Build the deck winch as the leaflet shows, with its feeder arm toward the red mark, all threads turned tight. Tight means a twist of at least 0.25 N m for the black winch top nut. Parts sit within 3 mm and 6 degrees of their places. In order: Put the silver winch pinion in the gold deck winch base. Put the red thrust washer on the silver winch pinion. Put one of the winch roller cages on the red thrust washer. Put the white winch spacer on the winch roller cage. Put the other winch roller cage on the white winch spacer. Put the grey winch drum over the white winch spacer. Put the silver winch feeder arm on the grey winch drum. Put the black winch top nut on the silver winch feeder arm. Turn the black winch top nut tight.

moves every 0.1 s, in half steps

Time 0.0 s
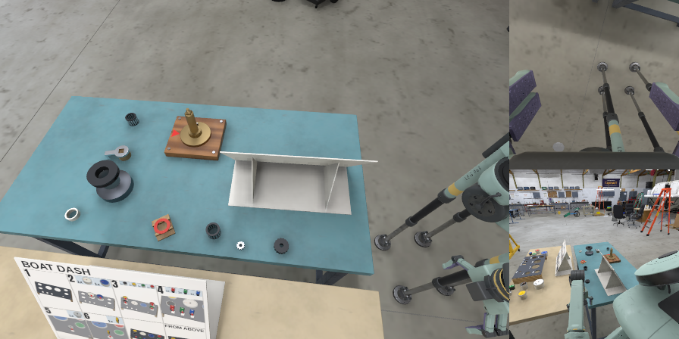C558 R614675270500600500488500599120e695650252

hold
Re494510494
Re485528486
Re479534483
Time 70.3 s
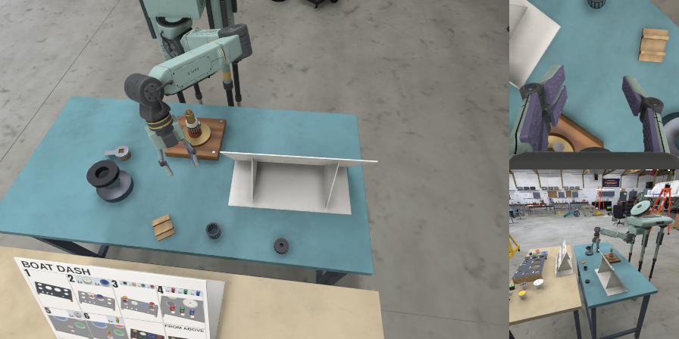C558 R441669357515596476415500447067e480628446

R544566415497476499500
R546570418497478499500
R545570421497478499500
R548572421499478498500
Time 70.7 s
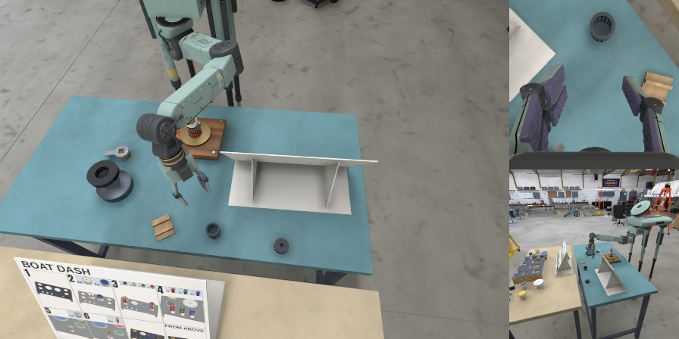C558 R450682339518596479425500433067e473636435

R544568426498480497500
R540562434498482497500
R532548447496486498500
R521534464497490499500
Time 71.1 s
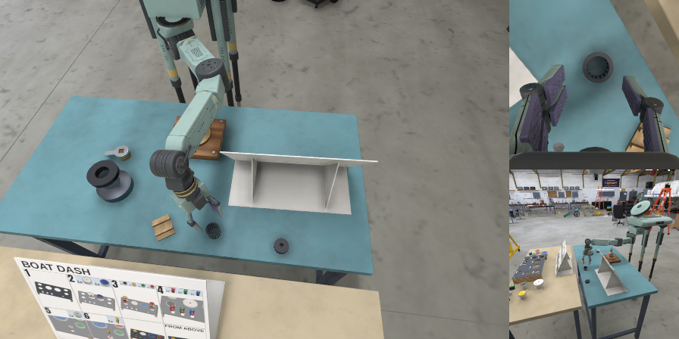C558 R458694326522596481435500424067e461644426

R514522478499494498500
hold
hold
hold
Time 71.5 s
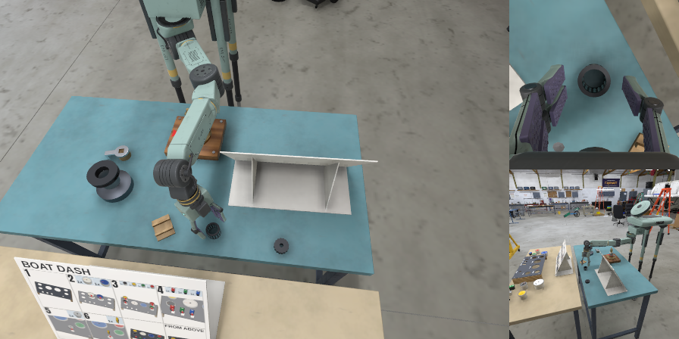C558 R460697323523596482437500422067e458646423

R500514500
R497530499
R497540499
R500534500
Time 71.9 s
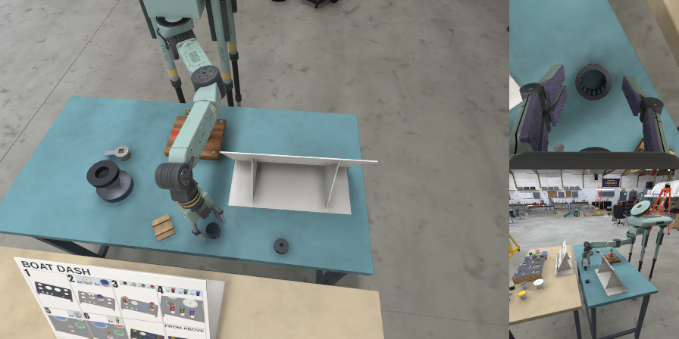C558 R459702323523596482437500422067e459648423

R500528500
R500522500
hold
hold
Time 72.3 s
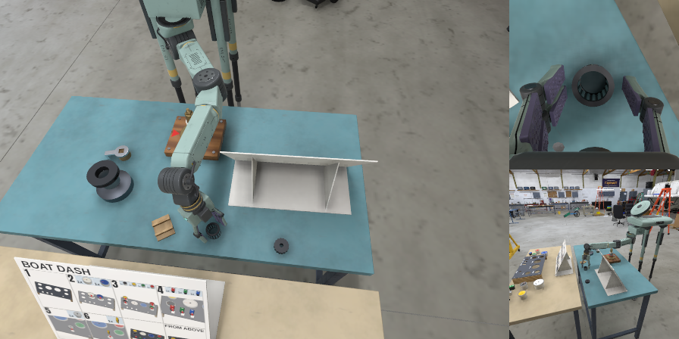C558 R459707323523596482437500422067e459651423

hold
R500500500498500501473
hold
hold
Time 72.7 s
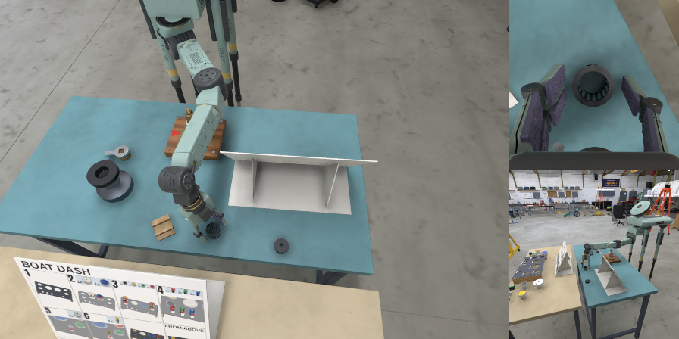C558 R460707323522596481437499422063e460651424

hold
hold
hold
hold
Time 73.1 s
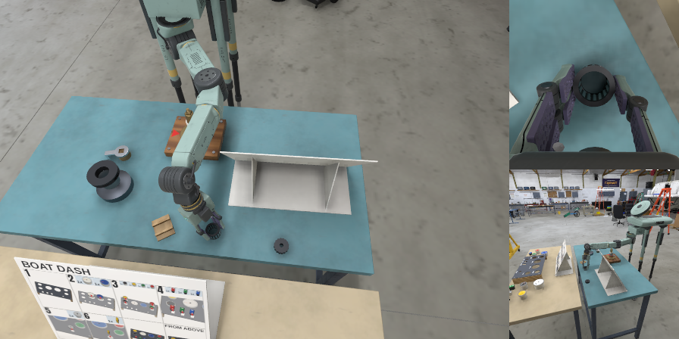C558 R459707323522596481437499422044e460651424

hold
R500502500500500500493
R500502500500500500504
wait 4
R498480504
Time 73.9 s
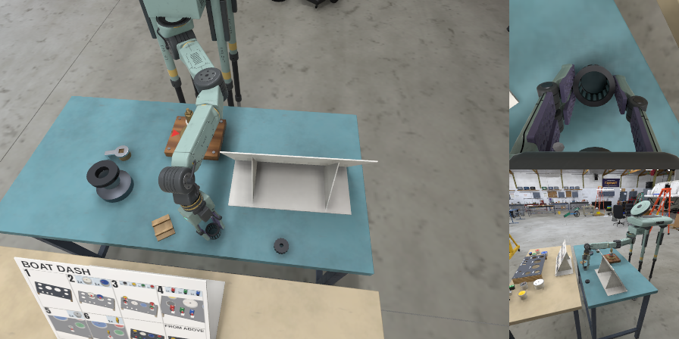C558 R459707323522596481437499422044e460651424

R495456511
R485438535
R473442560
R465442577500502500500
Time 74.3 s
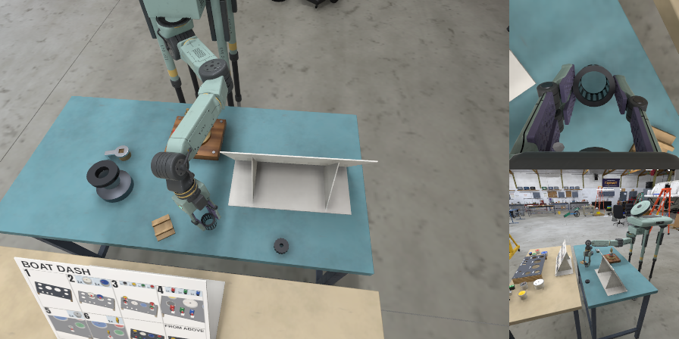C558 R456696330523595480437499423044e467644429

R462444583
R460444587503504501500
R460444587
R459444586
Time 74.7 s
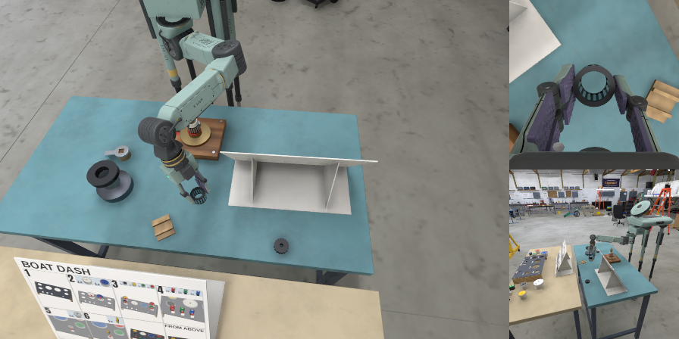C558 R448685347523595479435499424044e477634439

R459444586501502502500
R458444588
R458444588503502501500
R458446588503502501500
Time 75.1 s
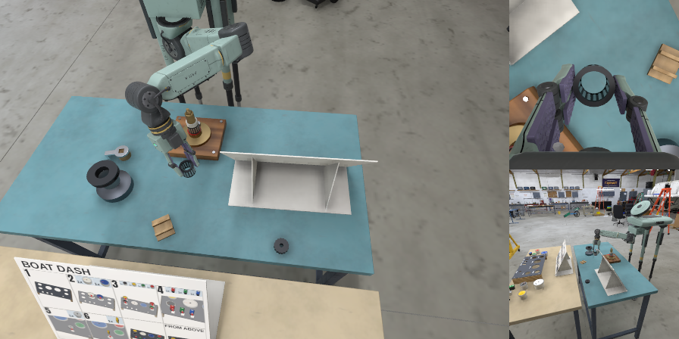C558 R440673365522595479434499425044e482625449

R463448588503504501500e516472538
R469452593
R476458596501502502500
R482466602501502502500
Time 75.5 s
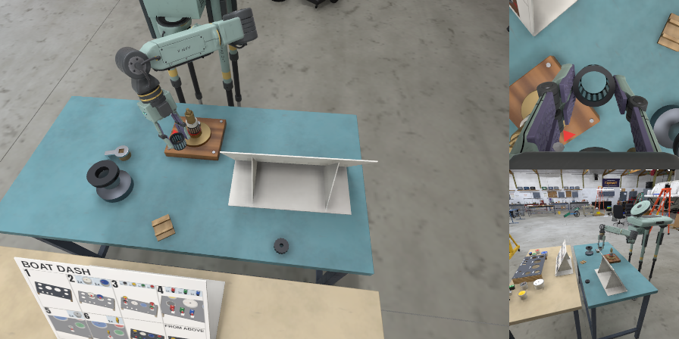C558 R433663385521595478432498426044e486619458

R490474603
R499484609504502502500
R505492608504504502500e539520554
R512500596
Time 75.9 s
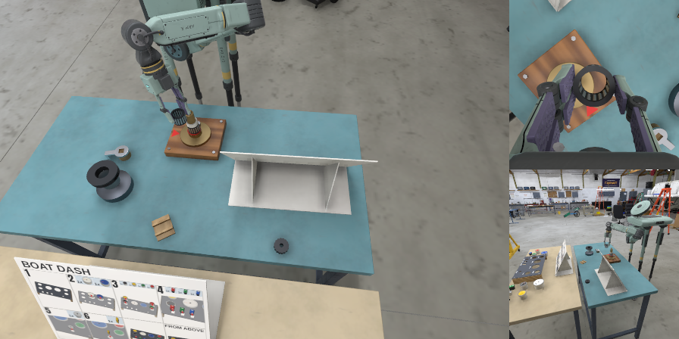C558 R432659407520595478431498428044e493619471

R516504581
R513506559
R509504538
R505502518502502499500
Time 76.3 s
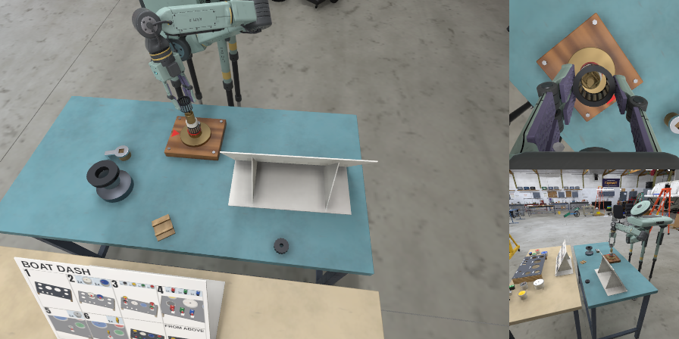C558 R435661420520596479430498428044e498622479

R502500506500502500500
hold
hold
R499516498
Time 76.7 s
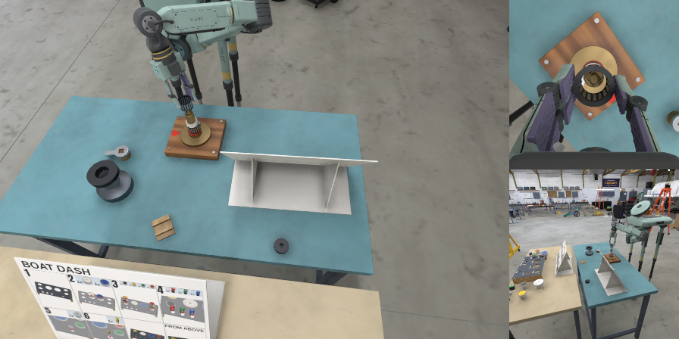C558 R435661421520596478430499429044e498623480

R499532498
R499538498
R500532500
R501526502500498500500
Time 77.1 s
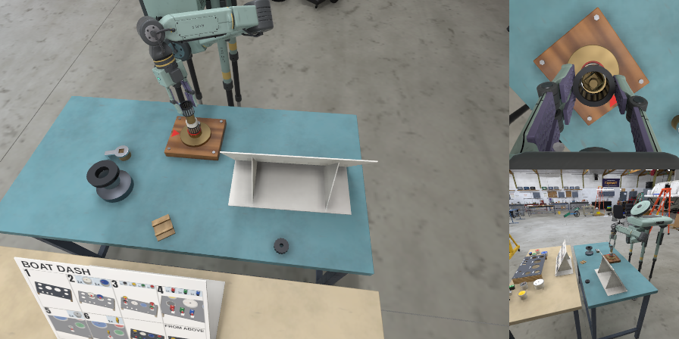C558 R435667421520596478430499429044e499626479

R500522500
R500530500
R500538500
R500538500
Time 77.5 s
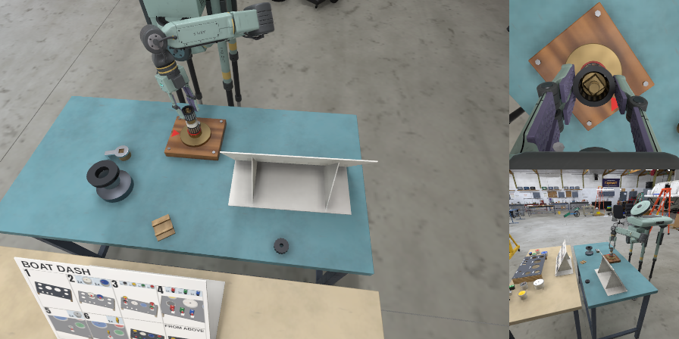C558 R435674421520596479430499428044e500628479

R500530500
R500516500
hold
hold
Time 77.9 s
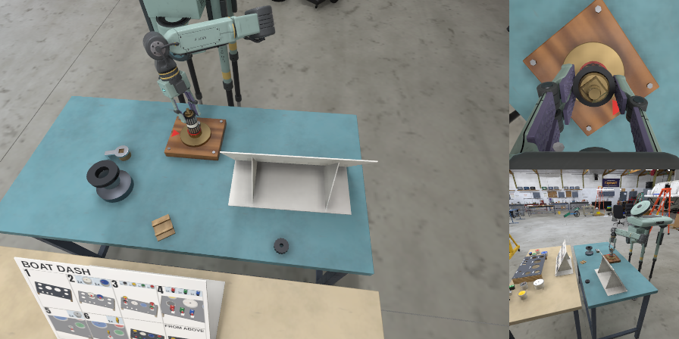C558 R435678421520596479430499428044e501630479

R500500500500500500511
hold
hold
hold
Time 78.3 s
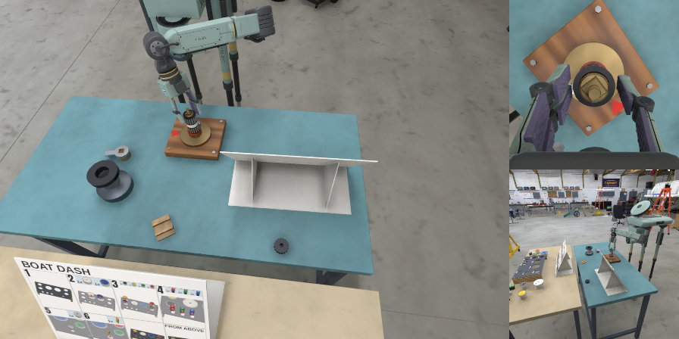C558 R435678421520596479430499428055e501630479

R500496500
R500474500
R499450498500500500540
R490430492501502502540
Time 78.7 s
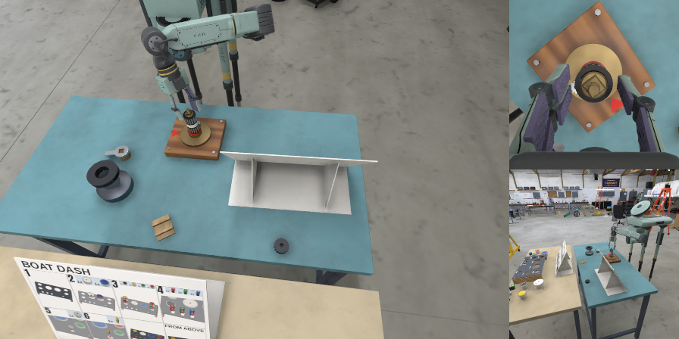C558 R435673421520596479430499428055e500628479

R475424481504502502540
R448450458505502504540
R422486439506502506540
R410510428507504507540
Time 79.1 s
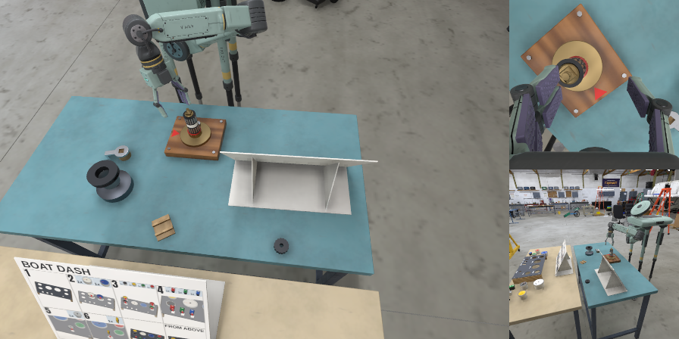C558 R425663413517597482429499429082e492621468

R406516426507504507538
R407522427507504507500e434514400
R409528429507504507500e435538397
R411534430507504510500
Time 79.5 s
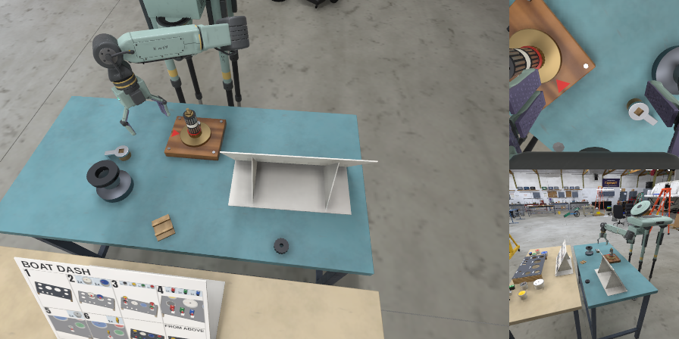C558 R406667398512599488427500431117e478622447

R411536430506504508500
R411536430506504508500
R412536431506506508500
R411538430506506508500
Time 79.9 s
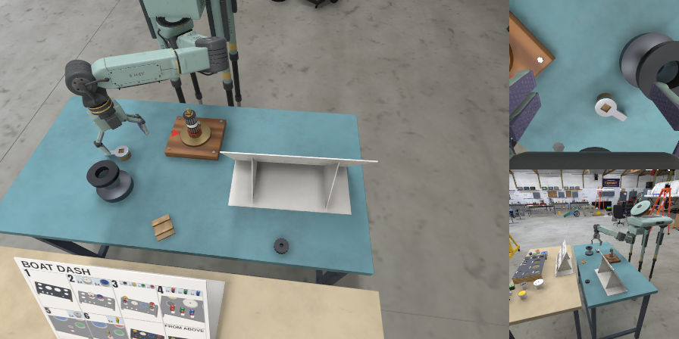C558 R388673384506600494425500433120e462628431

R411538430507504507500
R417534435507504507500
R427530443504504507500e423516468
R448524458501502504500
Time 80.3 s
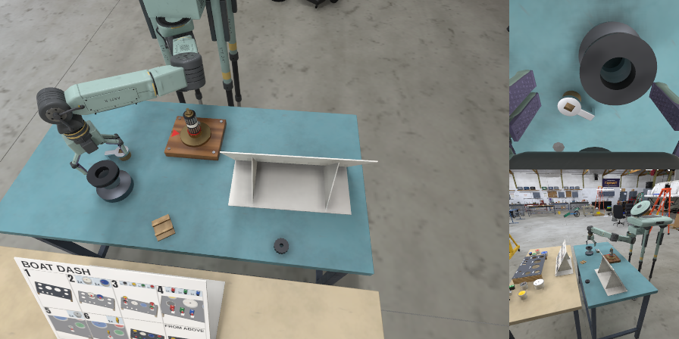C558 R371680370501600500423501436120e443633422

R467516472499500503500
R484508487499500503500
R496504493
hold
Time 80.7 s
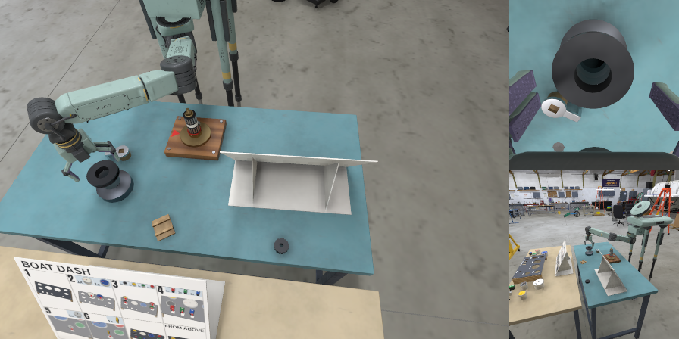C558 R366682367500600500423500436120e438635420

hold
R503516498
R505534497
R504544499
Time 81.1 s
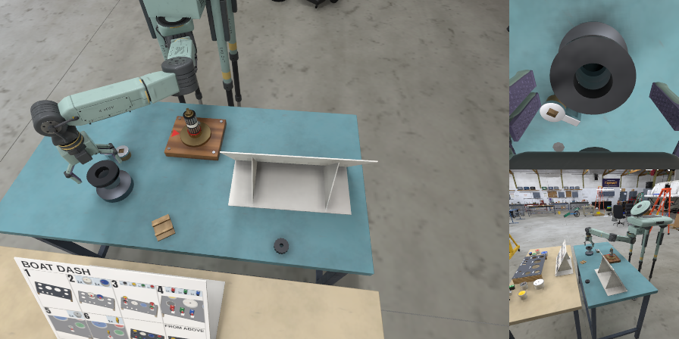C558 R367686366500600500423500436120e439636420

R500542500
R500534500
R500526500
R500516500
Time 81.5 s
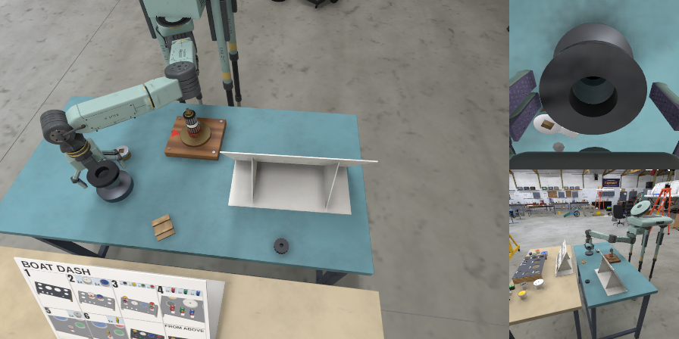C558 R367693366500600500423500436120e440640419

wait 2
R500498500500500500468
hold
R500500500
hold
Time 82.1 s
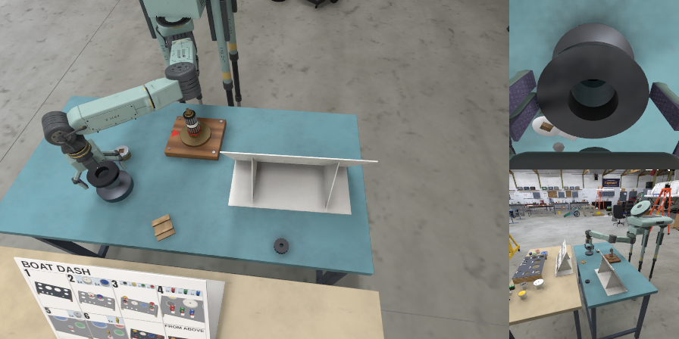C558 R367694366500600500423500436120e440640419

hold
hold
hold
hold
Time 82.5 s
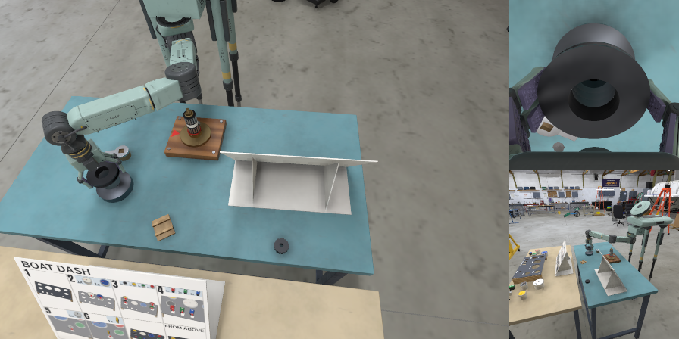C558 R367694366500600500423500436099e440640419

hold
hold
hold
hold
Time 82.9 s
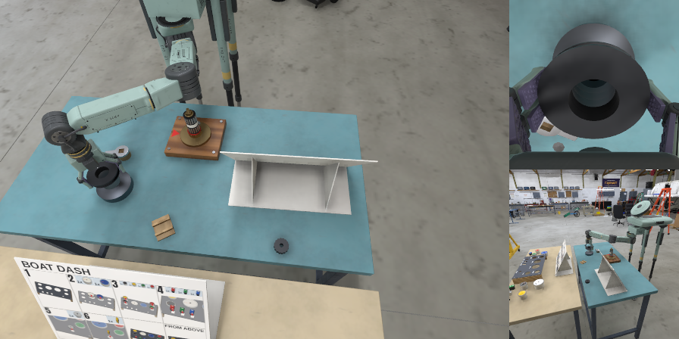C558 R367694366500600500423500436098e440640419

R502478503
R506450508
R518422526
R529406546
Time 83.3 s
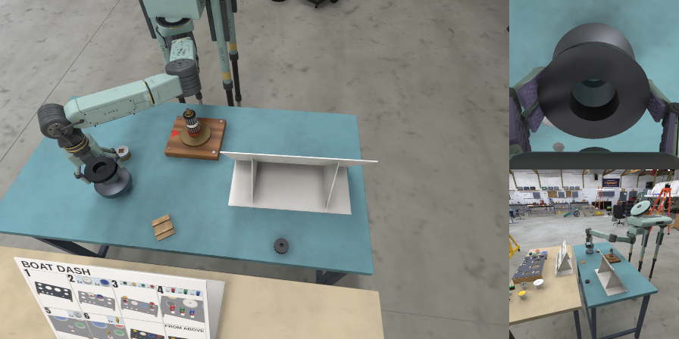C558 R369686369500600500423500436098e442636420

R538406559
R540408562
R541410564
R542408566
